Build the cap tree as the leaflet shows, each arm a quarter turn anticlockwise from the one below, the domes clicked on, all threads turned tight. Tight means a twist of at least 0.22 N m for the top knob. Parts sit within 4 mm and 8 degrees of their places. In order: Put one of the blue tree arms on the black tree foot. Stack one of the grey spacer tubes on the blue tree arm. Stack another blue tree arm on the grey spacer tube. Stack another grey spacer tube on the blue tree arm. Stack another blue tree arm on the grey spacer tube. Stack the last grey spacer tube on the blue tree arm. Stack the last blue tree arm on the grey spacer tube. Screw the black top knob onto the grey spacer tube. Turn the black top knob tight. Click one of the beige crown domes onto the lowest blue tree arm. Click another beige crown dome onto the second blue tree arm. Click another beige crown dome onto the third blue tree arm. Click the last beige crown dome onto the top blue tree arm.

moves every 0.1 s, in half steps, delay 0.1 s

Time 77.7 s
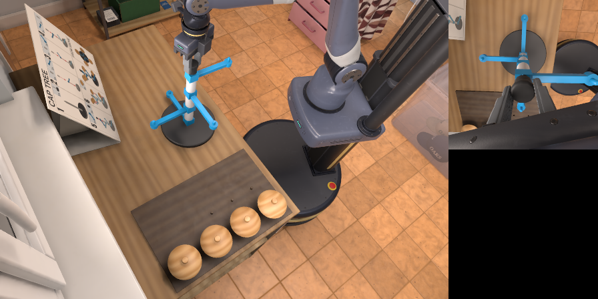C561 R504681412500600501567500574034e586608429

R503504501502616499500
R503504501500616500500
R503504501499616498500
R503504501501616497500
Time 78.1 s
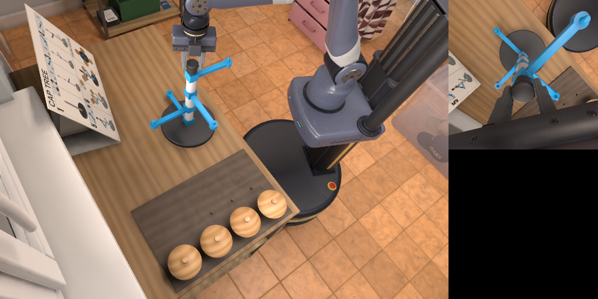C561 R504681412500600500599500487034e585608429

R503504501501616497500
R503504501499616498500
R503504501499616498500
R503504501499616498500
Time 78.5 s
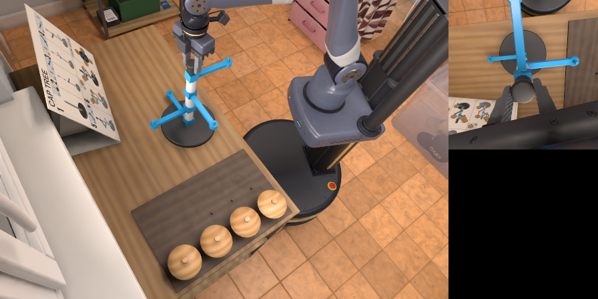C561 R504681412500600500564500423034e585608429

R503504501499616498500
R503504501499616498500
R503504501499616498500
R503504501499616498500
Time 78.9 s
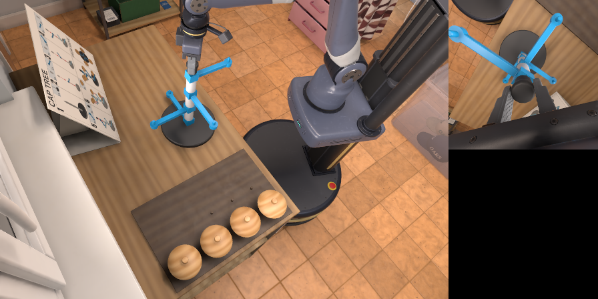C561 R504681412500600500483500401034e585608429

R504504500499616498500
R504504500499616498500
R503504501499616498500
R503504501500616500500
